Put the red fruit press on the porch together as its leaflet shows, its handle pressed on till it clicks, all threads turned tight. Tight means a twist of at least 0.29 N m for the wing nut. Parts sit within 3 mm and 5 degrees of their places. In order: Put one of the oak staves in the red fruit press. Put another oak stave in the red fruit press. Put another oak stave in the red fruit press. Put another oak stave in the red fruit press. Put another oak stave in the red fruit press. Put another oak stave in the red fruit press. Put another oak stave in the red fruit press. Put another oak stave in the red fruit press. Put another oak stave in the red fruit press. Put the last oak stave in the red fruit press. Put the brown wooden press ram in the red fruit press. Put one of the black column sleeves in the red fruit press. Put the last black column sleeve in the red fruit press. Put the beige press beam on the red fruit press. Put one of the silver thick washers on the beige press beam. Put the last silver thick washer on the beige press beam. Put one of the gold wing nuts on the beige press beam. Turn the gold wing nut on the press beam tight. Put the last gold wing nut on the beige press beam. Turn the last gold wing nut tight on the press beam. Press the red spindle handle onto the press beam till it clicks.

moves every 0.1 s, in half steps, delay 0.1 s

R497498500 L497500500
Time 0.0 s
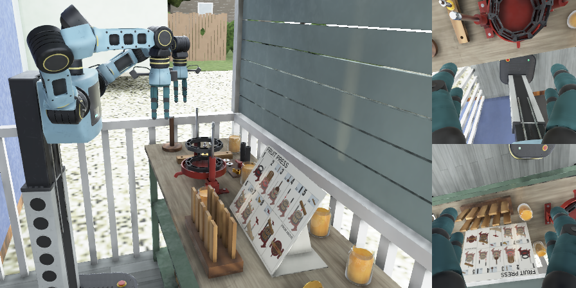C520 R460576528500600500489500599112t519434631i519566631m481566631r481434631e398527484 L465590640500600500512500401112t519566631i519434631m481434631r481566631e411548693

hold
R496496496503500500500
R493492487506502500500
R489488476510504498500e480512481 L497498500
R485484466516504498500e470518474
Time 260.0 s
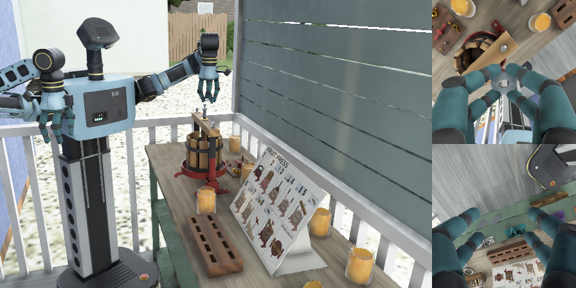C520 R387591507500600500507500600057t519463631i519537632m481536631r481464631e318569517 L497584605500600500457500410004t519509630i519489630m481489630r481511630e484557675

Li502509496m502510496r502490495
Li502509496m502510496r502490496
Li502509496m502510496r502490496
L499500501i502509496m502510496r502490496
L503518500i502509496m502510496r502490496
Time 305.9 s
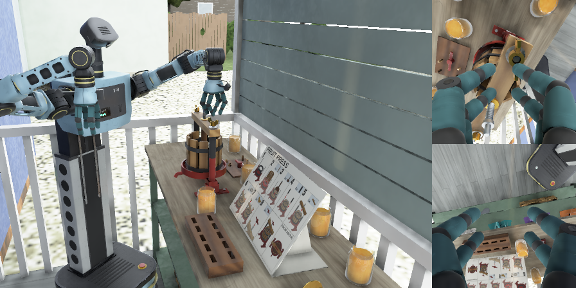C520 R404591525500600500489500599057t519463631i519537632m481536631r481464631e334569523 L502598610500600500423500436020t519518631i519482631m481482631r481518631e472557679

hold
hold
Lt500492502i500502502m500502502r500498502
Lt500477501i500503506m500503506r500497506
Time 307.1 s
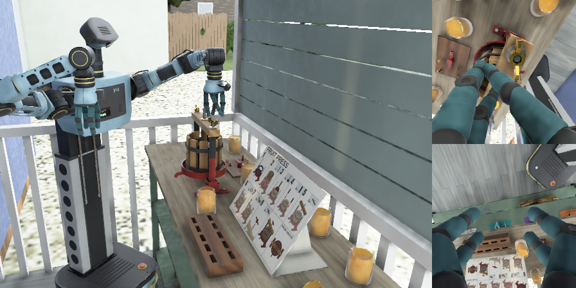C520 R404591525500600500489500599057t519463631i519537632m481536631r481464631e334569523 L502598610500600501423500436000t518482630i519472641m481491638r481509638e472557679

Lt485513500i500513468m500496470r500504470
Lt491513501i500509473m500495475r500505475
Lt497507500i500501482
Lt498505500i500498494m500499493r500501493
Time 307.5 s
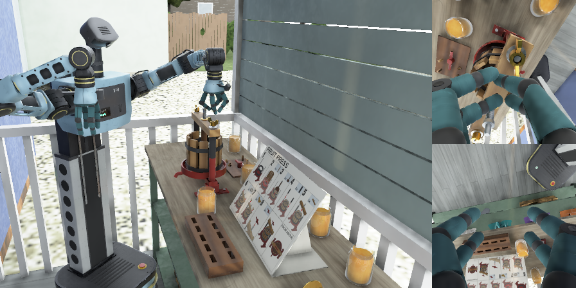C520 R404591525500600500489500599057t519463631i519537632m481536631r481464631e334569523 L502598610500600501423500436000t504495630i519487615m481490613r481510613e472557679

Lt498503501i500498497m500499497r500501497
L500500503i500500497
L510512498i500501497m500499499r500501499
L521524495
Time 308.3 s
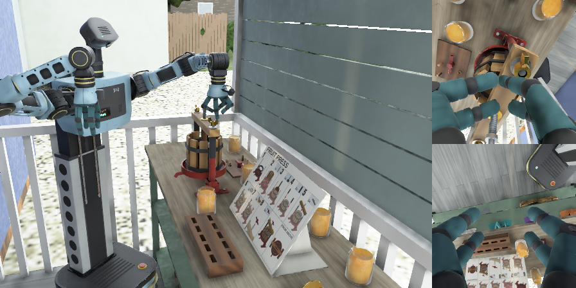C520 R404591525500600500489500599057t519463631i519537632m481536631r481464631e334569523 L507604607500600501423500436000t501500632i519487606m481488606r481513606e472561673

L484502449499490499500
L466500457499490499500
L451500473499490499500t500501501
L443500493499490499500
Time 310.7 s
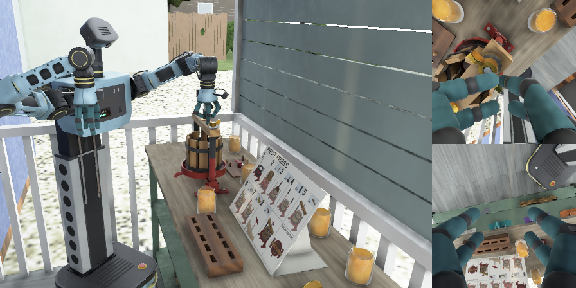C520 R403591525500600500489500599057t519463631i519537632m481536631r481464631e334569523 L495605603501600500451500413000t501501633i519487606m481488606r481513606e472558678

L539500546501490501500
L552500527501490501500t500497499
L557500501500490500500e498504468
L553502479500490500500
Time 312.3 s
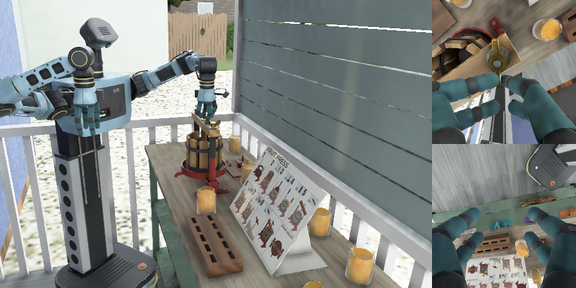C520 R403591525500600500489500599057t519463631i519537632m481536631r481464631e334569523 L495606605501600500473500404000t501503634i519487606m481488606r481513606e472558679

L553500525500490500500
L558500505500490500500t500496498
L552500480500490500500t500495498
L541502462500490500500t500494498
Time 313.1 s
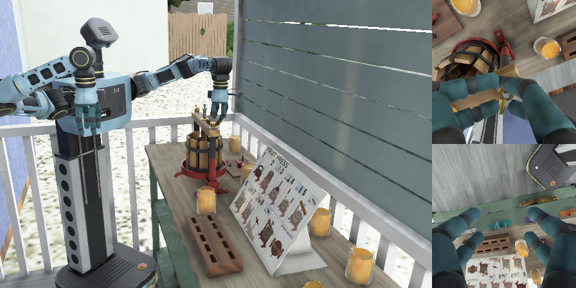C520 R404591525500600500489500599057t519463631i519537632m481536631r481464631e335569523 L508606602499600501485501401000t502495630i519487606m481488606r481513606e471561668

L440498490499490499500t499505502e496480513
L441498513500490500500t499506503
L452498537500490500500
L469500553499490501500t499502501
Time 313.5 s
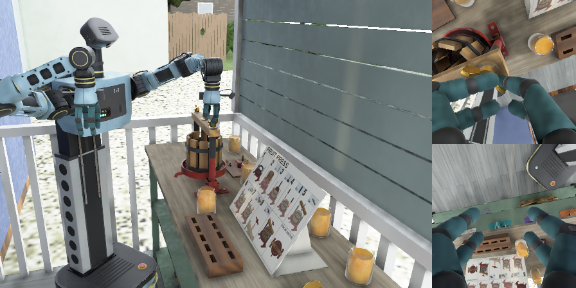C520 R404591525500600500489500599057t519463631i519537632m481536631r481464631e334569523 L498606598501600500491501400000t502500632i519487606m481488606r481513606e470557671

L493500560499490501500
L516500559500490503500t499499499
L538500547501490501500
L552500530501490501500
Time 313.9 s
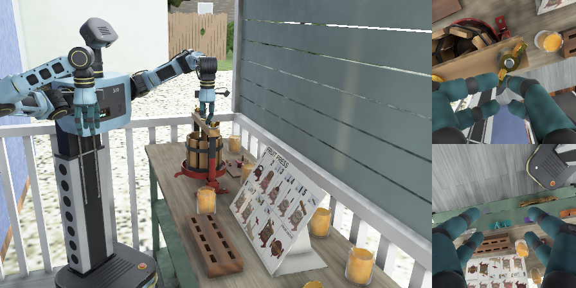C520 R403591525500600500489500599057t519463631i519537632m481536631r481464631e334569523 L497606607500600500497500400001t501504634i519487606m481488606r481513606e472557680

L557500504500490500500t499495498
L555502483500490500500t500494498
L541502462500490500500t500494497
L524504448500490500500
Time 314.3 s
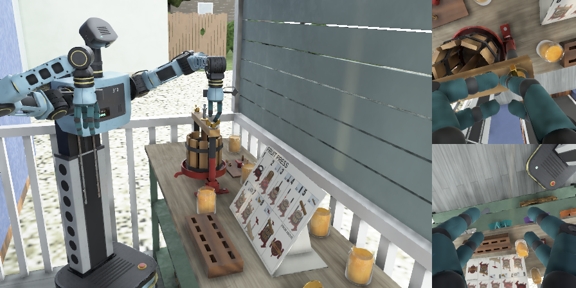C520 R403591525500600500489500599057t519463631i519537632m481536631r481464631e335569523 L506606608500600500503500400000t501498632i519487606m481488606r481513606e472559674

L496502446
L476500455500496497500t499503501
L462498470
L457498481t498506503
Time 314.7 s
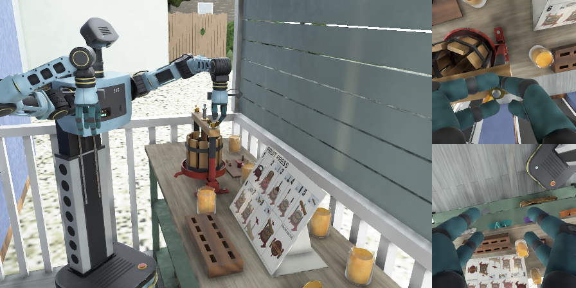C520 R404591525500600500489500599057t519463631i519537632m481536631r481464631e335569523 L507606600499600501508501400000t502494629i519487606m481488605r481513606e470561667

L457498487t497508503
L457500490t497509503
Lt495508502
Lt493509502
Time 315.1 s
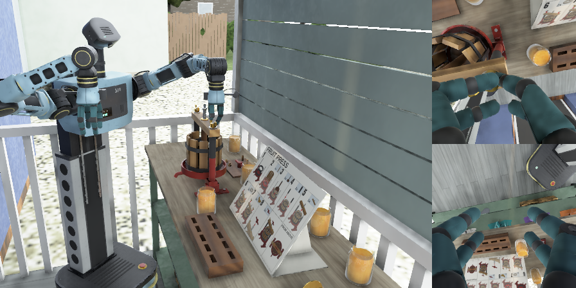C520 R405591526500600500489500599057t519463631i519537632m481536631r481464631e334569523 L504606598501600500508500400000t507492631i519487606m481488606r481513606e470559668

Lt491510501
Lt490511501
Lt489514501
Lt488513501
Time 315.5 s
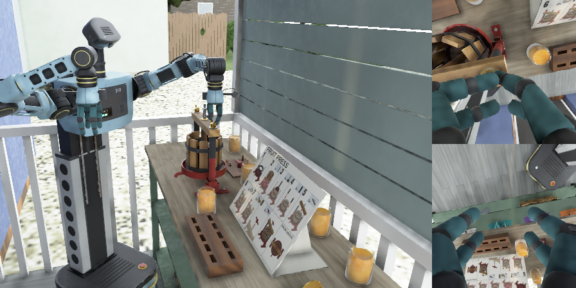C520 R405591526500600500489500599057t519463631i519537632m481536631r481464631e334569523 L503606598501600500508500400000t508492632i519487606m481488606r481513606e469559668

L467504494t487514501
L464504494t487514500
Lt487516499
Lt486517499
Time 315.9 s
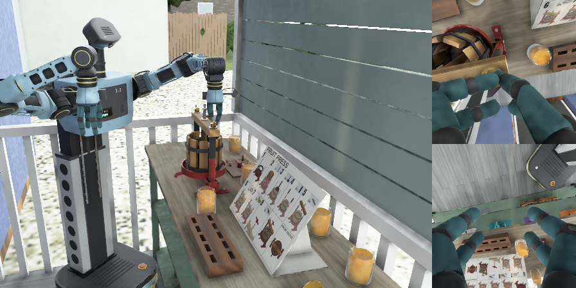C520 R405591526500600500489500599057t519463631i519537632m481536631r481464631e334570523 L503605599502600500508500400000t508493634i519487606m481488605r481513606e469558668

Lt485517498
Lt485518497
Lt484518497
L467506491t485518497
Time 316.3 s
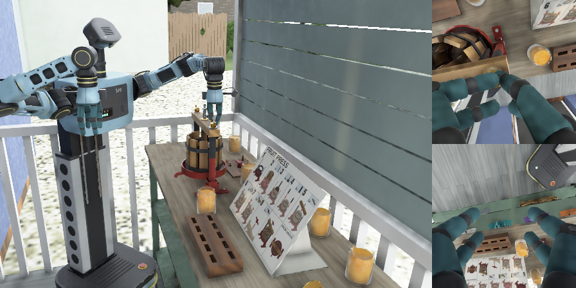C520 R405591526500600500489500599057t519463631i519537632m481536631r481464631e334570523 L503605599503600501508500400000t507495634i519487606m481488606r481513606e469558668

L480506495t486518497
L496504499t486518497
L504490501t487518497
L510474501t489518497
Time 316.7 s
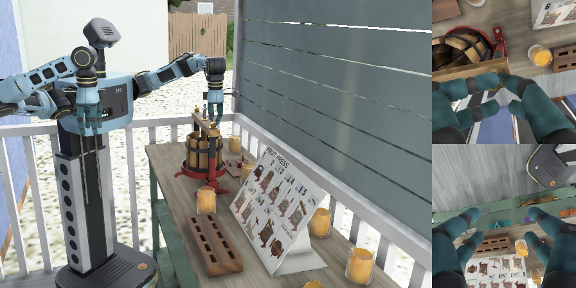C520 R404591526500600500489500599057t519463631i519537632m481536631r481464631e334570523 L504606600502600501508501400000t504498633i519487606m481488606r481513606e470559668

L506454497t490516497
L501450499t491513496
L499464499t491507495
L500482503t497494497
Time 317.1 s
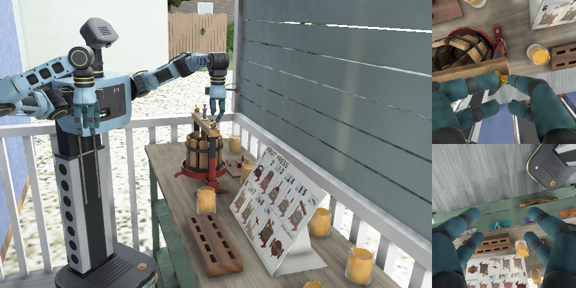C520 R403591525500600500489500599057t519463631i519537632m481536631r481464631e334569523 L505599599500600501507500400012t501516635i519487606m481488605r481513606e468558665

Lt499487498
Lt499486498
Lt499492499
Lt500494498
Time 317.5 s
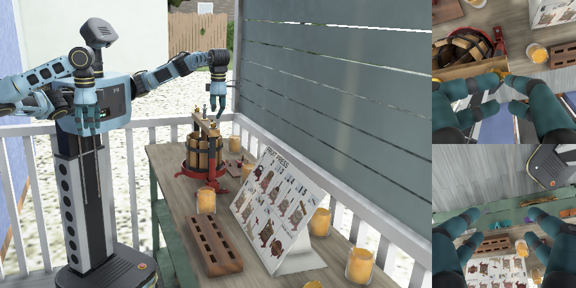C520 R404591525500600500489500599057t519463631i519537632m481536631r481464631e334569523 L506598599500600500508500400001t501504633i519487606m481488606r481513606e468558665

Lt503506502i500495508m500494508r500505508
Lt507527506i500479522m500479522r500521522
Lt511549504i500459526m500459526r500541526
Lt513550498i500453518m500453518r500547518
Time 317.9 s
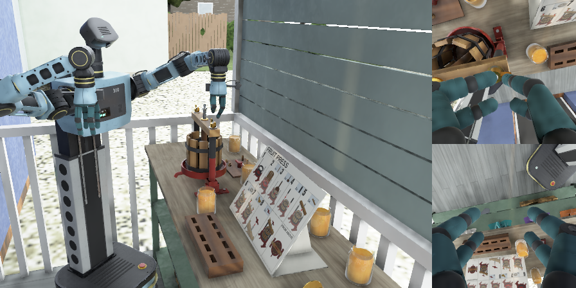C520 R403591525500600500489500599057t519463631i519537632m481536631r481464631e334569523 L506598599500600500508500400024t505517637i519477619m481477619r481523619e468558665

Lt509538493
Lt505522493i500480500m500480500r500520500
Lt504511496i500492499m500492499r500508499
hold
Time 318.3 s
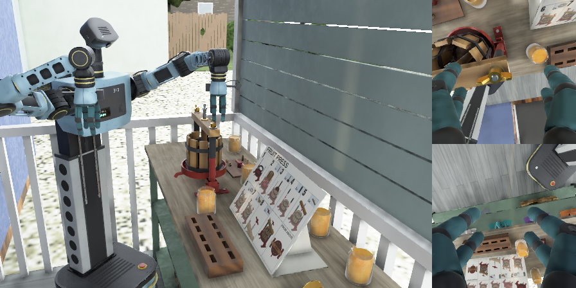C520 R404591525500600500489500599057t519463631i519537632m481536631r481464631e334569523 L506598599500600500508500400109t516562633i519437632m481437632r481563632e468558665

L502502507t502495499i500505499m500505499r500495499
L515512519500494500500t501488500i500512500m500512500r500488500
L534528537500484500500t500489500
L557548562500468500500t500489500i500511500m500511500r500489500
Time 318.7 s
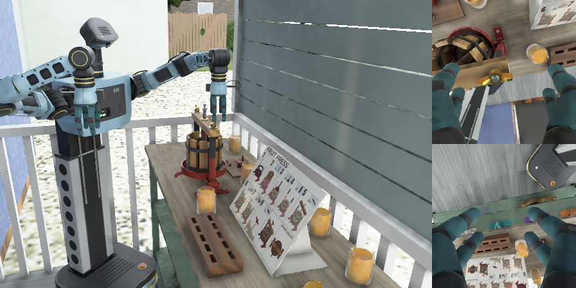C520 R403591525500600500489500599057t519463631i519537632m481536631r481464631e334569523 L507599601500600500509500400100t519558631i519441632m481442631r481558632e469559666

L576564583500452500500t500489500i500510500m500511500r500489500e524522550
L585576600500436500500t500489500i500510500m500511500r500489500
L584582607500426500500t500489500i500511500m500511500r500489500
L577584614500416500500t500489500i500510500m500511500r500489500
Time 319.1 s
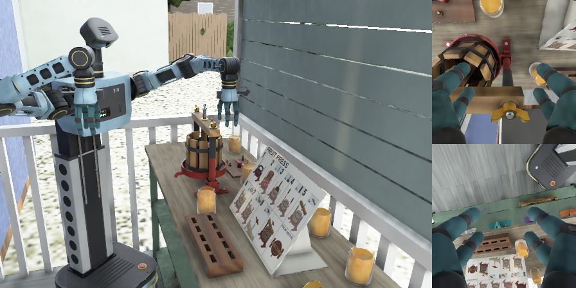C520 R404591525500600500489500599057t519463631i519537632m481536631r481464631e334569523 L520610615500600500539500408075t519545631i519453632m481454632r481546632e474563676

L571586620500412500500t500489500i500510500m500511500r500489500
L561586624501408499500t500489500i500511500m500511500r500489500
L552586629501406499500t500488500i500511500m500512500r500489500
L536586633501404499500t500488499i500512499m500512499r500488499
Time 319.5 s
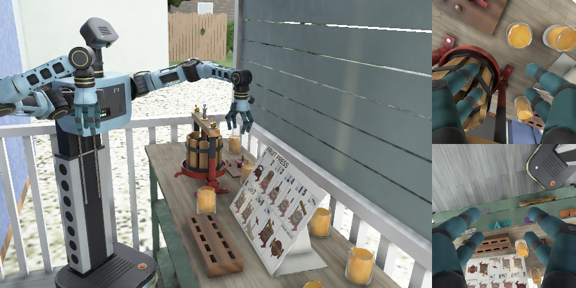C520 R404591525500600500489500599057t519463631i519537632m481536631r481464631e334569523 L533626635499600500581501441050t519531632i519465632m481466632r481534632e477569690

L522586637501406499500t500488499i500513499m500513499r500487499
L509592633500410500500t500494500i500513500m500508500r500489500
L502600623500418500500t500496500i500505500m500505500r500495500e491552585
L497614599500426500500i500505500m500504500r500496500
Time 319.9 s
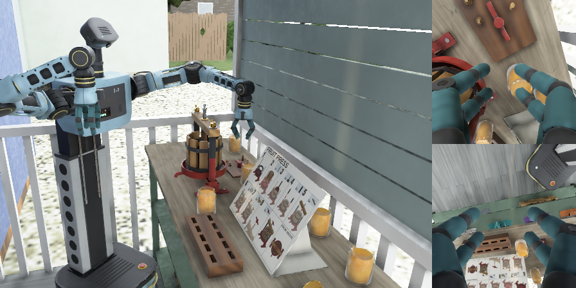C520 R404591525500600500489500599057t519463631i519537632m481536631r481464631e334569523 L537639656500600500599500487026t519520631i519477631m481478631r481522631e476573702

L496622574500438500500t500494498i500508497m500509497r500492497
L497610544501454499500t500499500i500501500m500501500r500499500
L498586523501468499500i500501500m500501500r500500501
L497550509m500498501r500502501
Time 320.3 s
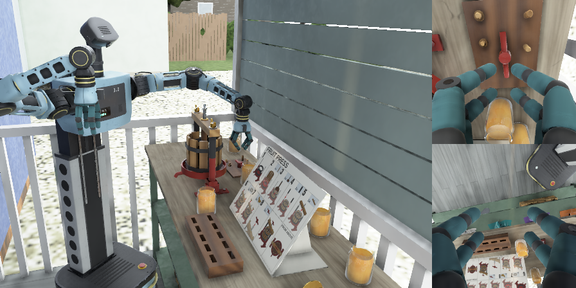C520 R404591525500600500489500599057t519463631i519537632m481536631r481464631e334569523 L537662671499600500596501529017t519516630i519483630m481483630r481516630e476584710

hold
Lt500501500
L497498500
hold
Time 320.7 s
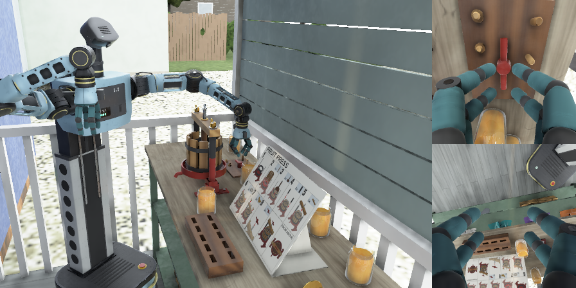C520 R404591525500600500489500599057t519463631i519537632m481536631r481464631e334569523 L537666672500600500594500534019t519518631i519482631m481482631r481518631e476585710

hold
hold
L499498499
L497498497
hold
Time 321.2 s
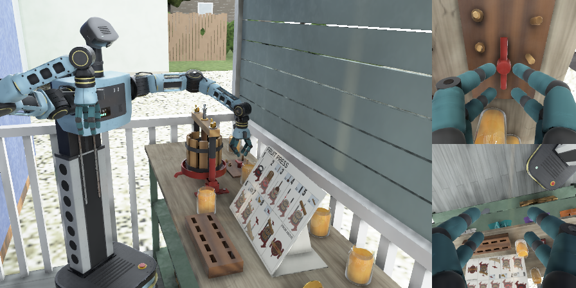C520 R404591525500600500489500599057t519463631i519537632m481536631r481464631e334569523 L537666671500600500594500534020t519518631i519482631m481482631r481518631e476585710

L497498500
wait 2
L499518501
L497538503
L497554503497500500500
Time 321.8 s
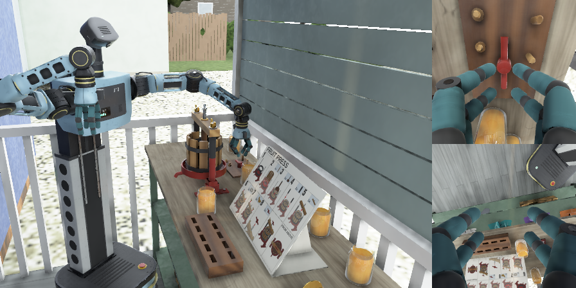C520 R404591525500600500489500599057t519463631i519537632m481536631r481464631e334569523 L537668671500600500594500533020t519518631i519482631m481482631r481518631e476586709

L497556503
L499550501
L497542500
L497526500
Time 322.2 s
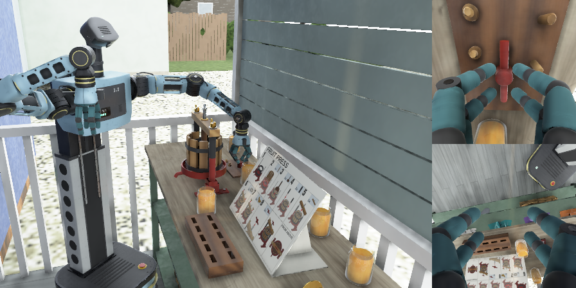C520 R404591525500600500489500599057t519463631i519537632m481536631r481464631e334569523 L537678671499600499594501533020t519518631i519482631m481482631r481518631e477591707

hold
L499502501
L499500501
hold
Lt500495500i500504500m500504500r500495500
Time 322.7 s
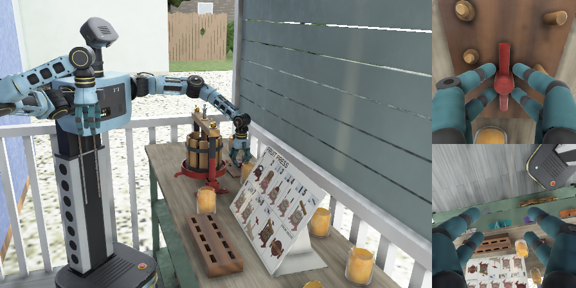C520 R404591525500600500489500599057t519463631i519537632m481536631r481464631e334569523 L537680671500600499594501534020t519518631i519482631m481482631r481518631e477591706

hold
Li500504500m500504500
Lt500495500i500504500m500504500r500495500
Lt500495500i500504500m500504500r500495500
Lt499500500i500504500m500504500r500498500
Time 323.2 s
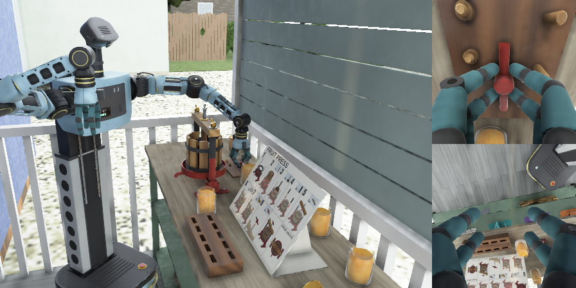C520 R404591525500600500489500599057t519463631i519537632m481536631r481464631e334569523 L537680671500600499594501534009t519512631i519487631m481487631r481513631e477591706

Lt500494497i500509496m500509496r500491496
Lt500482490i500527485m500526485r500473484
Lt500472482i500539471m500539471r500460470
Lt500470481i500541467m500541467r500458466
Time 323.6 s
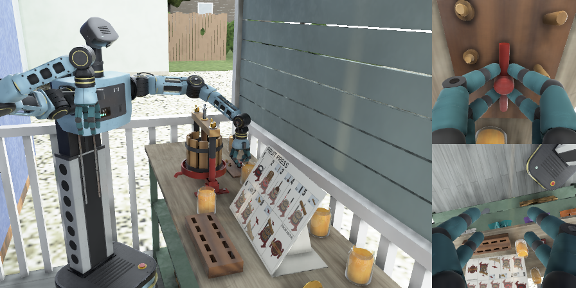C520 R404591525500600500489500599057t519463631i519537632m481536631r481464631e334569523 L537680671500600499594501534006t519511630i519489630m481489630r481511631e477591706

Lt500472482
Li500541467
L497500500
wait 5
L499478501
L497452500
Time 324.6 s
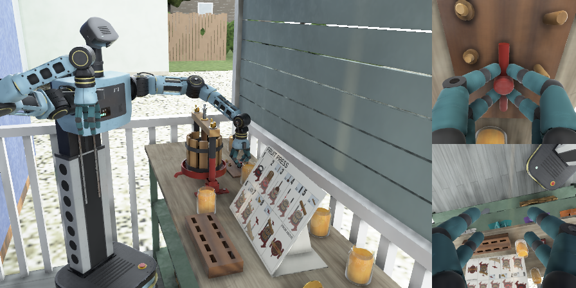C520 R404591525500600500489500599057t519463631i519537632m481536631r481464631e334569523 L537680671500600499594501534004t518510629i519489630m481489630r481510630e477591706

L496416499
L493388496
L484368488e489446526
L477356478e488444522
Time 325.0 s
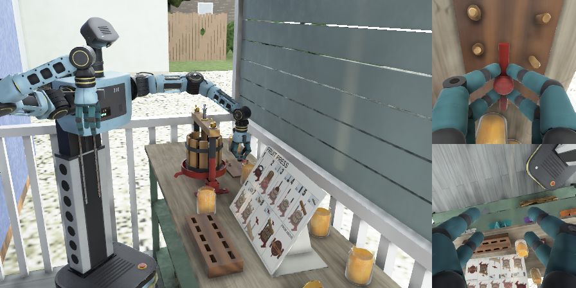C520 R404591525500600500489500599057t519463631i519537632m481536631r481464631e334569523 L536666671500600499594500534004t518510629i519489630m481489630r481510630e475584712

L465354467e488444516
L458354457501502501500e487446507
L449358449
L443362441
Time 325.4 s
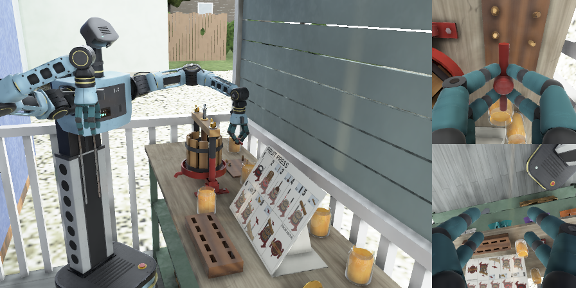C520 R404591525500600500489500599057t519463631i519537632m481536631r481464631e334569523 L531641665501600499594500533004t518510629i519489630m481489630r481510630e472574715

L437368435501502501500
L433374431
L430378428
L427378426500502503500
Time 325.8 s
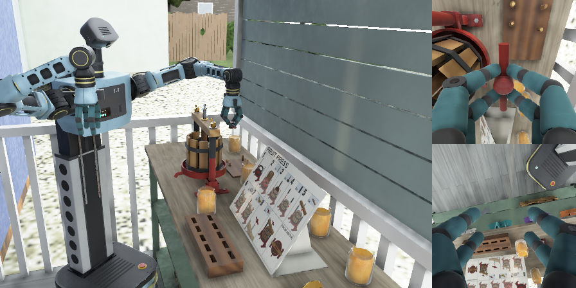C520 R404591525500600500489500599057t519463631i519537632m481536631r481464631e335569523 L520619653501600500595499532004t518510629i519489630m481489630r481510630e471566712

L426380424e493442452
L427382426
L427386428
L432392433
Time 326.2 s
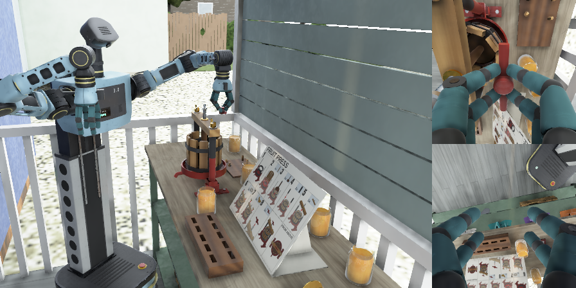C520 R404591525500600500489500599057t519463631i519537632m481536631r481464631e334569523 L508598640500600500595500532004t518510629i519489630m481489630r481510630e470557704

L443412444499502501500t500473484i500541466m500541467
L459434459
L475462477
hold
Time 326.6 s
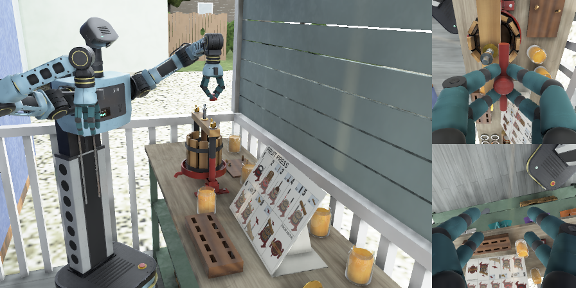C520 R403591525500600500489500599057t519463631i519537632m481536631r481464631e334569523 L500585631500600500595500531004t518510629i519489630m481489630r481510630e468552698

L496494502500500500500
hold
hold
hold
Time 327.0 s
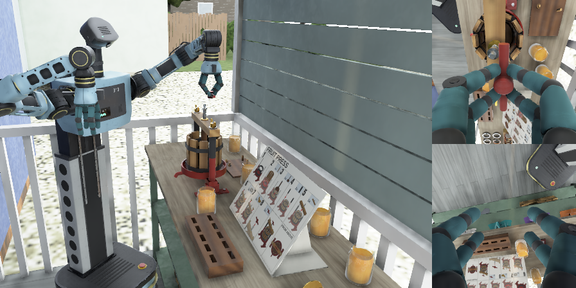C520 R404591525500600500489500599057t519463631i519537632m481536631r481464631e334569523 L499583630500600500595500531004t518510630i519489630m481489630r481510630e468551696

hold
hold
L499498504
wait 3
L482506510
L468516516
L462526519
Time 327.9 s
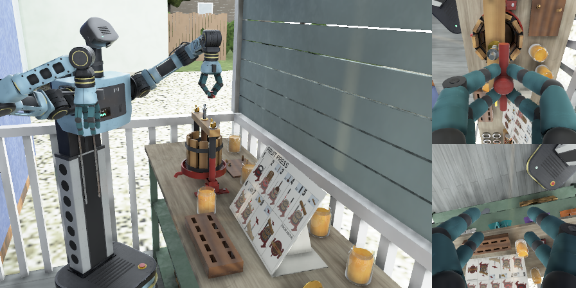C520 R404591525500600500489500599057t519463631i519537632m481536631r481464631e334569523 L498583630500600500595500531004t518510630i519489630m481489630r481510630e468551697

L468530516500498500500
L479524510
hold
hold
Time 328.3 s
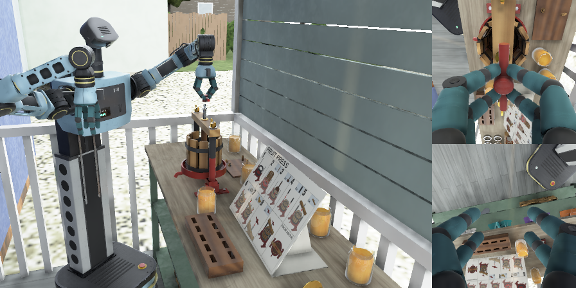C520 R404591525500600500489500599057t519463631i519537632m481536631r481464631e334569523 L492588633500600500595500532004t518510630i519489630m481489630r481510630e468553703

hold
hold
L497500503
L497504503t501474485m500541466
L499510504
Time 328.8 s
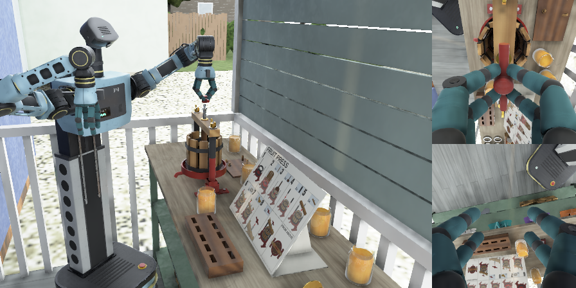C520 R404591525500600500489500599057t519463631i519537632m481536631r481464631e334569523 L492588633500600500595500532004t518510630i519489630m481489630r481510630e468553703

L499514504
L499516501
L499514501
L499510501
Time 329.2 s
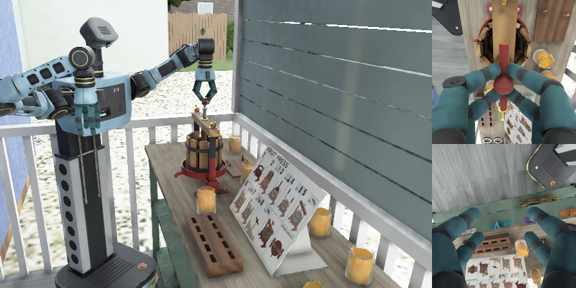C520 R404591525500600500489500599057t519463631i519537632m481536631r481464631e334569523 L492591633500600500595500532004t519510630i519489630m481489630r481510630e468554704

hold
hold
hold
hold
hold
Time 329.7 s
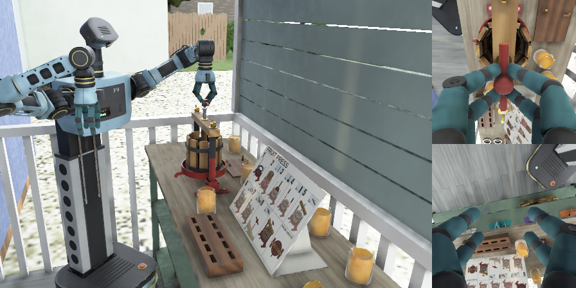C520 R404591525500600500489500599057t519463631i519537632m481536631r481464631e334569523 L492592633500600500595500532004t519510630i519489630m481489630r481510630e468554704

hold
hold
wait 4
L497504503
L497512503
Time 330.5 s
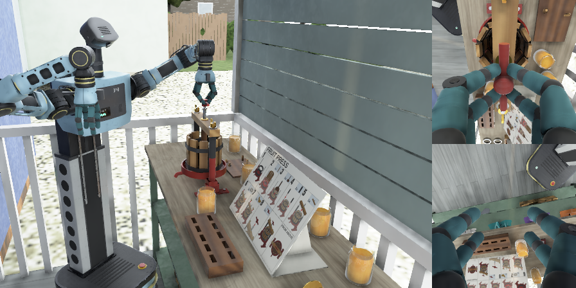C520 R404591525500600500489500599057t519463631i519537632m481536631r481464631e334569523 L492592633500600500595500532004t519510630i519489630m481489630r481510630e468554704

L497518503
L499520501e500502500
L499520501
L499524501
